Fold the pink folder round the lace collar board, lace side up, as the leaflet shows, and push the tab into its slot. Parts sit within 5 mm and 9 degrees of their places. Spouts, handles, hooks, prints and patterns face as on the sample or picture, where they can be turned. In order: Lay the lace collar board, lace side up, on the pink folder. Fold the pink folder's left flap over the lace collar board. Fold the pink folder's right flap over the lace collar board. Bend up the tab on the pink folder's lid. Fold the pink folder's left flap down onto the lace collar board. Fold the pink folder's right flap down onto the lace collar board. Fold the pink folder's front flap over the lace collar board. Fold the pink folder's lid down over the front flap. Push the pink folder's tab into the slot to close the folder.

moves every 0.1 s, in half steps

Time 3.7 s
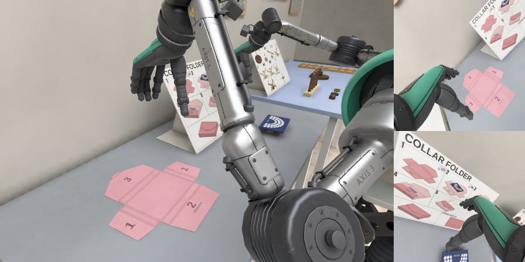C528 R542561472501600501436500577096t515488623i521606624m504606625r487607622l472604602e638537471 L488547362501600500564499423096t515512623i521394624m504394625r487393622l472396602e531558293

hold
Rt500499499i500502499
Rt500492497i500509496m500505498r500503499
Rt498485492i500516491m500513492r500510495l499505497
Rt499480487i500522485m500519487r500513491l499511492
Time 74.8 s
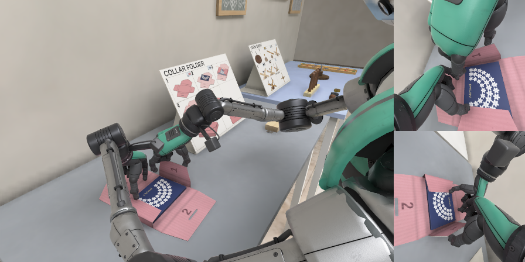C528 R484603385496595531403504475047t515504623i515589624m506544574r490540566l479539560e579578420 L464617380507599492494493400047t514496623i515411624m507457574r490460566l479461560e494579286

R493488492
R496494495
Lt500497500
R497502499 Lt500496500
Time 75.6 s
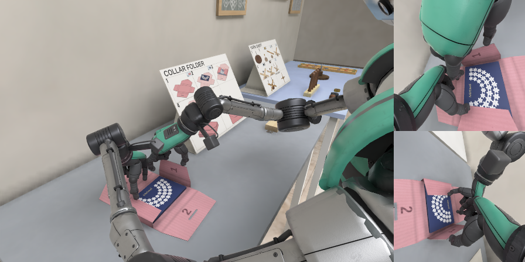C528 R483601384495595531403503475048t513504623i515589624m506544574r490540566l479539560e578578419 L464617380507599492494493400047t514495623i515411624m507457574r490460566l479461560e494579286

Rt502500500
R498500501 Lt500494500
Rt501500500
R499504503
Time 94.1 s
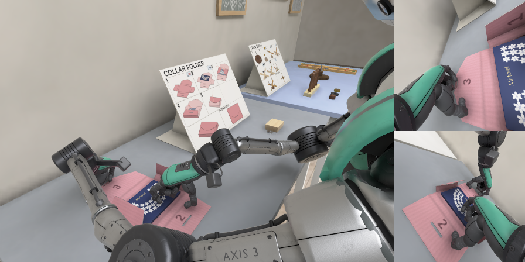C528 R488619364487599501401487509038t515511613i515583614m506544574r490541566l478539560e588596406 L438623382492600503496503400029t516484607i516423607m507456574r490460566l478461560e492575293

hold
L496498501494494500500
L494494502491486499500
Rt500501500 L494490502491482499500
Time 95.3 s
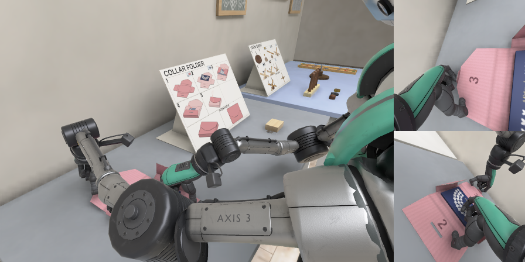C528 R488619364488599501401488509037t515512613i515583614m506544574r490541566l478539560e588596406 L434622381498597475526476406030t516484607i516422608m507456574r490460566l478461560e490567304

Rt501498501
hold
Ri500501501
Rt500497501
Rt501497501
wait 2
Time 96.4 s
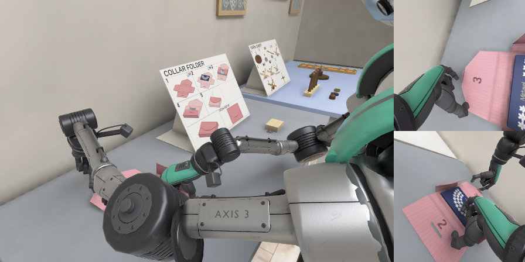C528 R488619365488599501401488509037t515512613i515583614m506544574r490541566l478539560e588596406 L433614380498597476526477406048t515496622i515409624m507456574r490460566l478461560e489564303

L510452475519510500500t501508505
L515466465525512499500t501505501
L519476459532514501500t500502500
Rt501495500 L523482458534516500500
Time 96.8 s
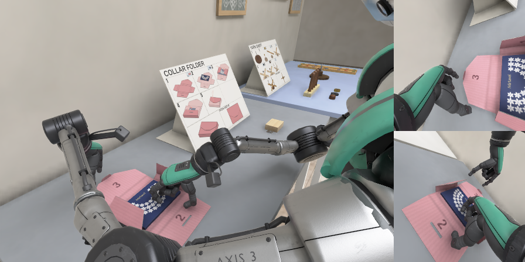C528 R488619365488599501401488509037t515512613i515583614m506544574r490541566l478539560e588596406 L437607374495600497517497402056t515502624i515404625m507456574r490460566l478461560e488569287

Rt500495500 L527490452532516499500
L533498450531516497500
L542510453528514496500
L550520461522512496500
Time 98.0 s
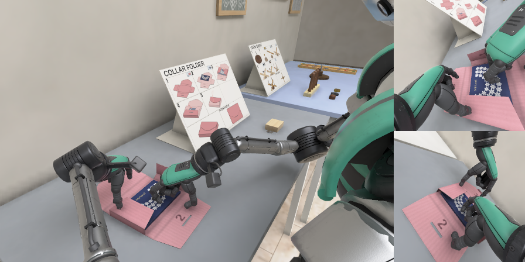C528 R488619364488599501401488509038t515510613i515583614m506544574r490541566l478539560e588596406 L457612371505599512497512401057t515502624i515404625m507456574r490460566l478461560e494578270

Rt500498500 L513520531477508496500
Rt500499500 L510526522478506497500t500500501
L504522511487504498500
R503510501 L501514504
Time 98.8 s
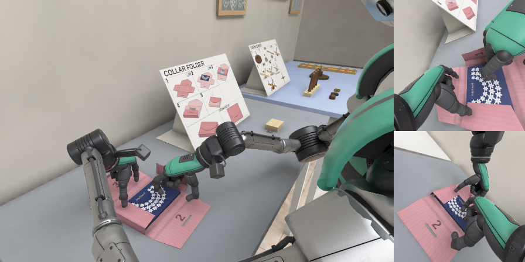C528 R489612368482598499403482516039t515510613i515584615m506544574r490541566l478539560e590596407 L459616375507600498493499400059t515505624i515404625m507456574r490460566l478461560e492576280

R514456533491518522500e534504517 Lt500496500
R510468528493516517500
R507478525493514515500 Lt501495501
R505478526493514515500
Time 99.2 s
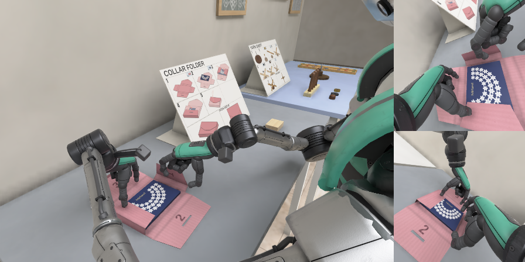C528 R491605374468595496409470528038t515511613i515583614m506544574r490541566l478539560e597598410 L459616375507600498493499400059t515504624i515404625m507456574r490460566l478461560e492576280

R505486532495516515500
R504492541494516513500 Lt501494501
R504498545494516513500
R503500550494518513500
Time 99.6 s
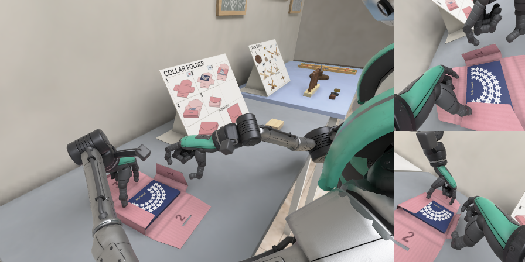C528 R492603383458591496416463541038t515511613i515583614m506544574r490541566l478539560e603599411 L459616374507600498493498400058t515504624i515404625m507456574r490460566l478461560e492576280

R493512564490522514500 Lt501494501
R481526577488524515500e526504501
R474532563491520510500e509502497 Lt501494501
R472530540494514506500 Lt501493501
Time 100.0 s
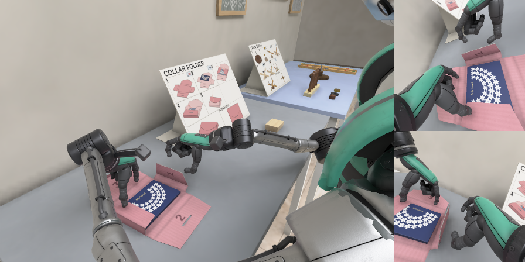C528 R487608396450587497427460555038t515511613i515583614m506544574r490541566l478539560e608600411 L459616374507600498493498400058t515503624i515404625m507456574r490460566l478461560e492576280

R483518517
R493508505
hold
hold
R499500498
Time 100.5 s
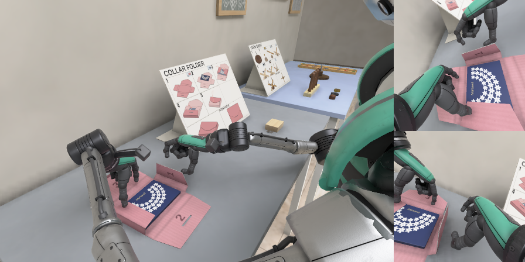C528 R486610397449586497428460557038t515511613i515583614m506544574r490541566l478539560e608601410 L459616374507600498493498400058t515503624i515404625m507456574r490460566l478461560e492576280

Lt500493501
hold
Lt500492501
R498502501
R496516495
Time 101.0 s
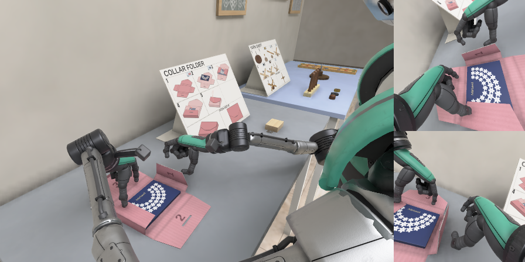C528 R486610397449586497428460557038t515511613i515583614m506544574r490541566l478539560e608601410 L459616374507600498493498400057t515503624i515404625m507456574r490460566l478461560e492576280

R494528489
R490526484
R489518481
R489510483
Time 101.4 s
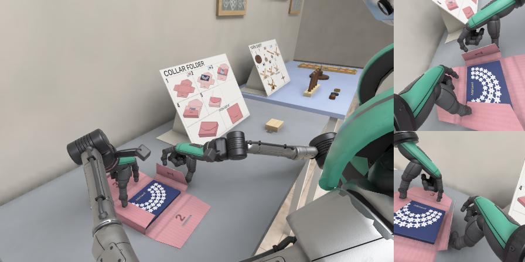C528 R484615393449586497428460557038t515511613i515583614m506544574r490541566l478539560e607602407 L459616374507600498493498400057t515503624i515404625m507456574r490460566l478461560e492576280

R491502486502498499500
R490496489504492499500
R490494489508486497500
R490492489511484494500 Lt501491501
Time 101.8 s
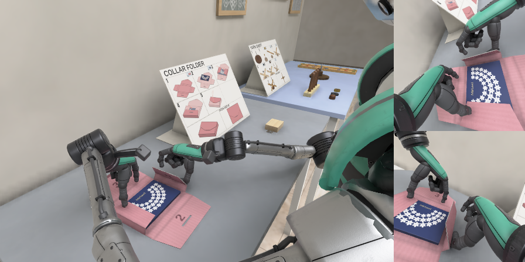C528 R483614391451587497424459550037t514511613i515583614m506544574r490541566l478539560e605602407 L459616374507600498493498400057t515503624i515404625m507456574r490460566l478461560e492576280

R490492489511482494500
R491494488509482497500
R491496488510482498500
R491498488510482498500t502499501
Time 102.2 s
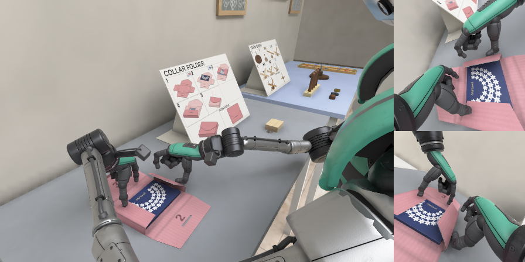C528 R481613388453588498417457536038t514511613i515583614m506544574r490541566l478539560e603599411 L459616374507600498493498400056t515502624i515404625m507456574r490460566l478461560e492576280

R491498488510482498500e489484523
R493502486512482498500
R490502484512482498500t502500500
R489502483510484498500 Lt500493501
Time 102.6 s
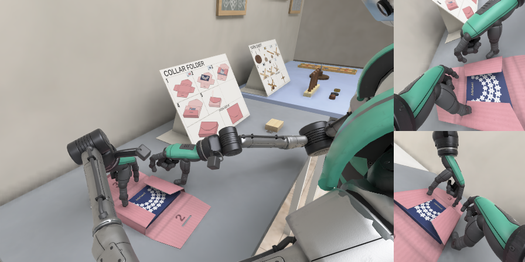C528 R479613385455589500413456520038t515510614i515583614m506544574r490541566l478539560e600596415 L459616374507600498493498400055t515500624i515404625m507456574r490460566l478461560e492576280

R492502484510482498500
R498492494513480500500 Lt500496501
R503482501513478500500
R502482493513476502500 Lt501499501
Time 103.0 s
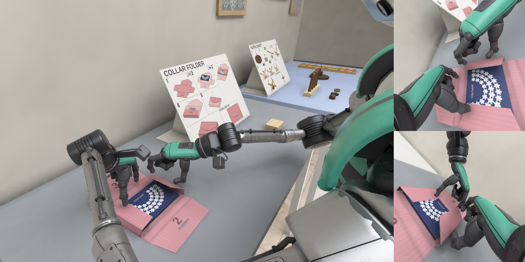C528 R479611384455589501411455503038t516510614i515583614m506544574r490541566l478539560e599592419 L459616375507600498493499400052t514498625i515404625m507456574r490460566l478461560e492576280

R499490479513476502500 Lt501500500
R498496471515476501500 Lt501501500
R497496469516476503500
R499500468515474505500t500501500 Lt501502500
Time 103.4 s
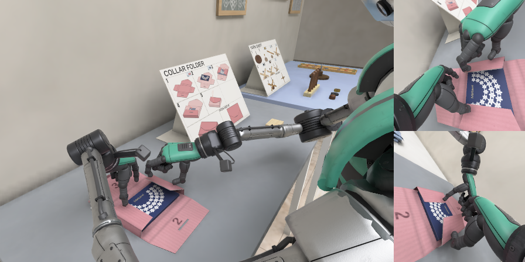C528 R479610378453588503413454481038t516511614i515583614m506544574r490541566l478539560e597588422 L459616375507600498493499400054t514499625i515404625m507456574r490460566l478461560e492577280

R498506465515472505500
R498508465517470505500 Lt502502499
R498506467517472505500 Lt502502499
R499504479510482503500
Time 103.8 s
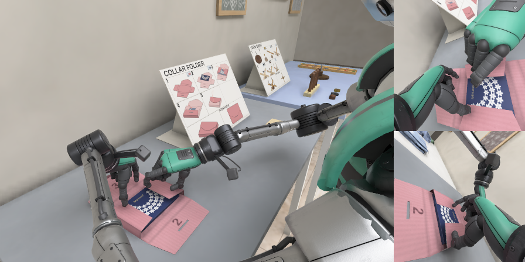C528 R479611371449586504421455459037t516511614i515583614m506544574r490541566l478539560e595584425 L459616375507600498493499400056t515501624i515404625m507456574r490460566l478461560e492577280

Rt500499499 Lt502502500
Rt499499499
hold
Lt502501500
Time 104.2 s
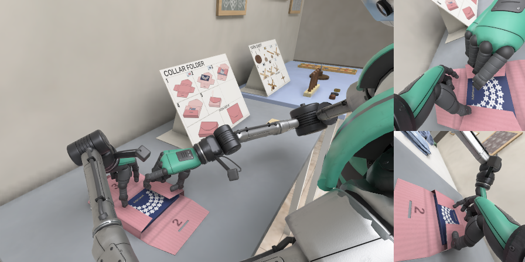C528 R479611370449586503422455458038t515511613i515583614m506544574r490541566l478539560e594584425 L459616375507600498493499400057t515502624i515404625m507456574r490460566l478461560e492577280

hold
Rt500500501
hold
hold
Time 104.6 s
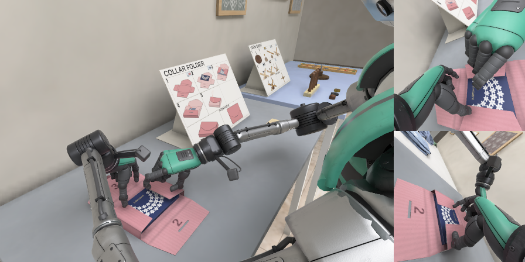C528 R479611370449586503422455458038t515511613i515583614m506544574r490541566l478539560e594584425 L459616375507600498493499400057t515503624i515404625m507456574r490460566l478461560e492577280

hold
hold
L499502496
L501496496502502499500
L497492491508504497500
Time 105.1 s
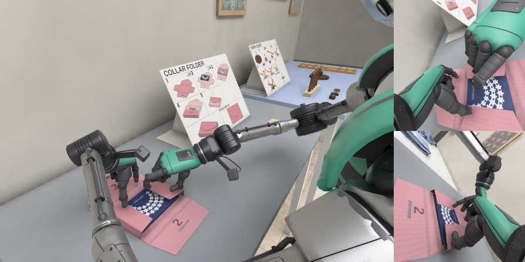C528 R479611370449586503422455458038t515511613i515583614m506544574r490541566l478539560e594584425 L459616374507600498492499400057t516503624i515404625m507456574r490460566l478461560e492577280

L495490487513508495500t500500501
Rt500499500 L499494485515512495500t499499500
L503498490518516496500
L506500494518522496500t498499500
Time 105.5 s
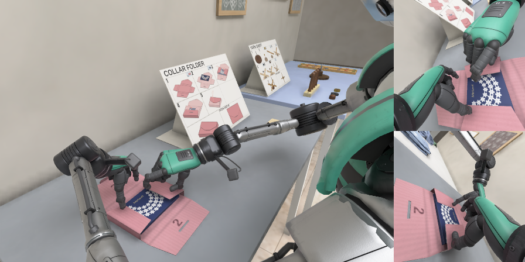C528 R479611370449586503422455458038t515511613i515583614m506544574r490541566l478539560e594584425 L459614372511599508484510402057t516502625i515404625m507456574r490460566l478461560e493578277

L509498495514528497500
Rt501500500 L511502496507532495500
L511504496501536496500
L512506498497536499500t498499500
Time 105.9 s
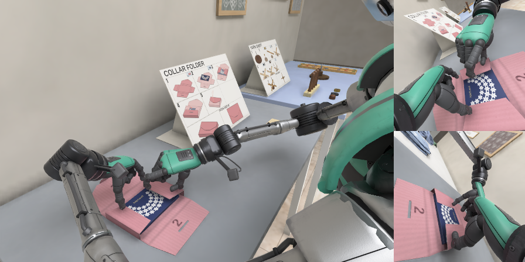C528 R479611370449586503422455458038t515511613i515583614m506544574r490541566l478539560e594584425 L461613371516598511463516409057t516503625i515404625m507456574r490460566l478461560e493577281

R500500500 L512508498492534503500
R505496496497502499500 L510510498488526507500t497499499
R513490489496504495500 L509512501484518508500
R530488476490506491500e506502500 L505514502484510510500
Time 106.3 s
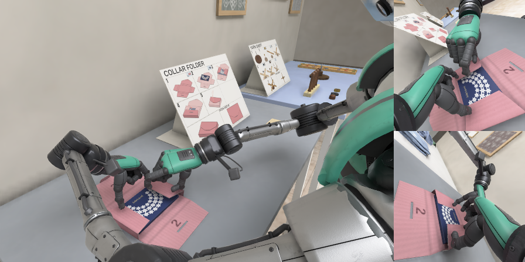C528 R480610369450587503420455459038t515511613i515583614m506544574r490541566l478539560e594584425 L463615371513599500445507417057t515503624i515404625m507456574r490460566l478461560e491575287

R544490463484510485500e509508497 L503514501486504509500
R554496455480514480500 L502512499
R559504451481514477500 Lt498499501
R558512449482512475500 L500508500
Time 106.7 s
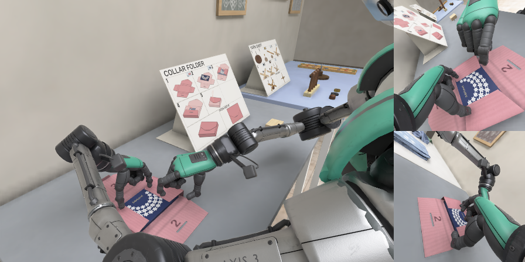C528 R492609360462592494412462472038t516511613i515583614m506544574r490541566l478539560e597587423 L463616371509599494444500417057t514503624i515404625m507456574r490460566l478461560e491574289

R553520453482510475500
R541526462485506478500 Lt499498500
R528528473489504483500 Lt499498500
R514524484494502489500 Li501500501
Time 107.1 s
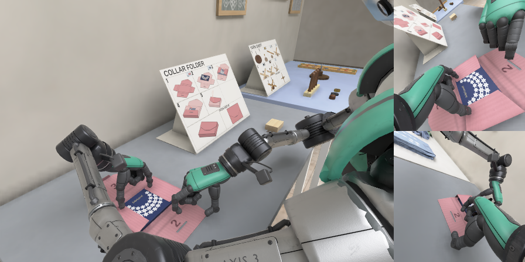C528 R502614351477596486405474481038t516511613i515583614m506544574r490541566l478539560e599592419 L463616371508599494444500417058t514503624i515404625m507456574r490460566l478461560e491574289

R504516494
R500508500499500498500
Lt500498500
Lt500495501i500502501
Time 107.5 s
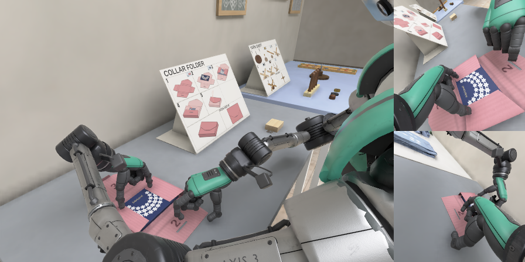C528 R503617350479597485405476482038t516511613i515583614m506544574r490541566l478539560e599592419 L463616371508599494444500417058t515503624i515404626m507456574r490460566l478461560e491574289

Lt500491501i500507501m500500498r500500498l501500498
Lt500487501i500511501m500500497r500500497
Lt501484501i501514501m500500497l501500497
L499508498498500501500m500500497r500500497
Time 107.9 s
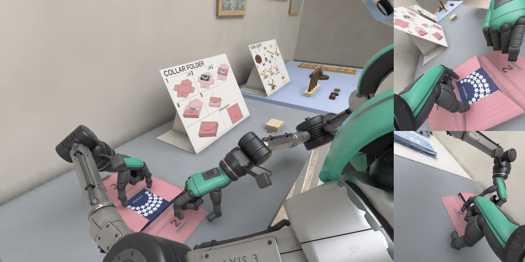C528 R503617351479597485405476482038t516511613i515583614m506544574r490541566l478539560e599592419 L464616371509599495443501418044t515491625i515409627m507456571r490460563l479461557e491574289

Lt500499500i500507500m500500497r500500497l501500497
Lt500506500i500501500m500500497r500500497
Lt500509500i500496499m500500497r500500497l500500498
Lt500508500i500495500m500500497r500499498l500499499
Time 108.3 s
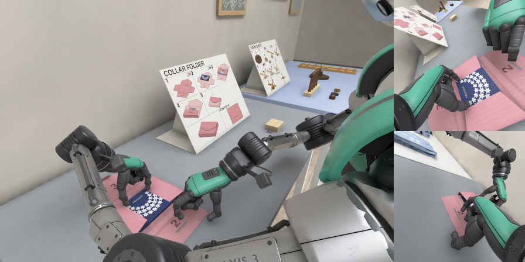C528 R503617351479597485405476482038t516511613i515583614m506544574r490541566l478539560e599592419 L464616371509599495443501418042t515492625i515414627m507456567r490460560l479461554e491574289

Lt500507499i500494499m500500499
Lm500500501r500499501l500499501
Lt500505499i500495499m500500503r499499502l500500502
Lm500500503r500500503
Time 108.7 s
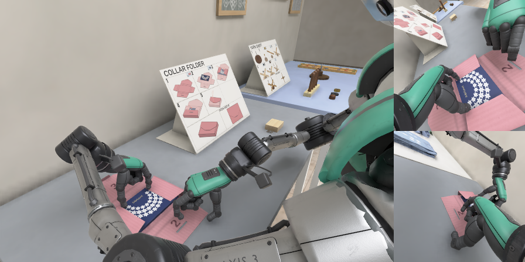C528 R502617351479597485405476482038t516511613i515583614m506544574r490541566l478539560e599592419 L463616371509599495443501418049t516497625i515409626m507456567r490459560l479460555e491574289

Lm500500503l500501502
Lt500503500m500500503r500500502
Li500497500l500500502
Lt500503500r500500502
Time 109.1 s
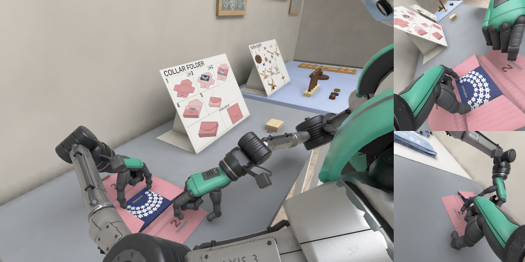C528 R502617351479597485405476482038t516511613i515583614m506544574r490541566l478539560e599592419 L463616371509599494443500418051t516498625i515408626m507456571r490459563l478461557e491574289

Lm500500501
hold
hold
hold
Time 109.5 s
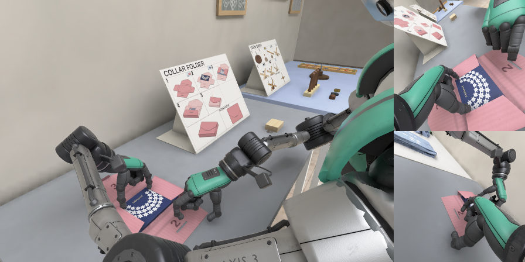C528 R502617351479597485405476482038t516511613i515583614m506544574r490541566l478539560e599592419 L463616371509599494443500418052t516499625i515407626m507456572r490459564l478460558e491574289

Lm500500501
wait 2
Ll501501501
hold
R499496504 L500500500503500497500t500487500i500512500m500500499
R497490510501502502500 L501494502513502489500t501471497i501528498m500500497r500500498l500499498
R493484528500504506500 L501492504517502488500t502456492i503543493r500500497l500500497e502502493
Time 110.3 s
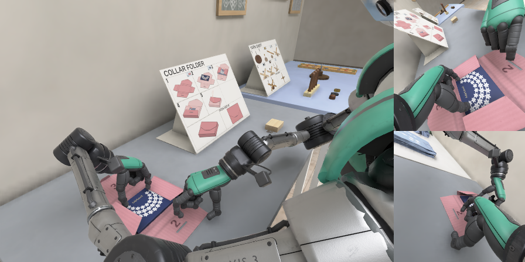C528 R502616352478596485405476482038t516511613i515583614m506544574r490541566l478539560e599592419 L464616371512599499443506418034t516487625i515419626m507456572r490459564l479461558e491574289

R489482551502508510500 L503494501t503465490i503534491m500500497l501500497
R483484570500510513500 Lt496523500i498477499m500501503r500500502l500500502
R486492550501506508500e518486521 Li497464503
R494498519501502504500
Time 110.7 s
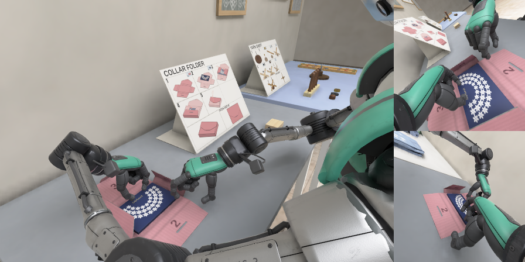C528 R499613363470595487406469487038t516511613i515583614m506544574r490541566l478539560e604589424 L464615371515599503443511419028t514483623i515421624m507457572r491460564l479461558e491574288

Lm500499502r500500502l500500502
hold
R498498507
R491498533500504506500
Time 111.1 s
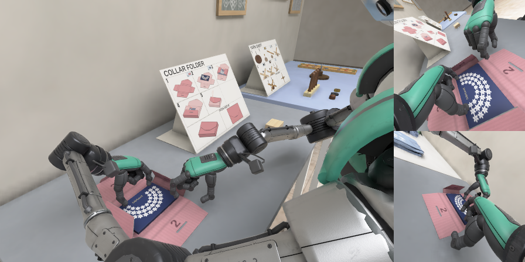C528 R499613364470595488406468487038t516511613i515583614m506544574r490541566l478539560e604589424 L464615371515599503443511418046t512495623i515411624m507456574r491460566l479461560e491574288

R478500557500506513500 L502500499502500499500t502501500
R464502564501504515500 L502502499504500499500t503501500
R455502559504502516500 L500504500506498498500
R459502540504500511500 L498504501507498495500t501500500
